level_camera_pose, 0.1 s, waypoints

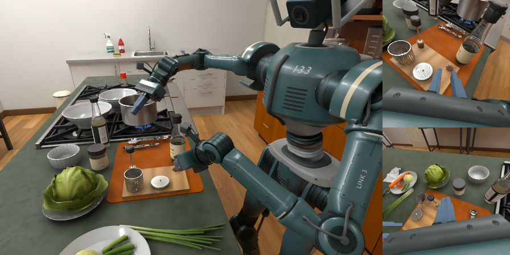R -203 309 771, -56 62 -55, -70 1 71, 0. L -35 426 628, -47 62 63, 80 0 60, 22. Base. Camera 513, 0 44 90, 100 1 0
R449577443444562445430501571000 L491607407453562563580500560022 B500500500

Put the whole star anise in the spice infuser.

L496609408452559564580500560022 B499499499
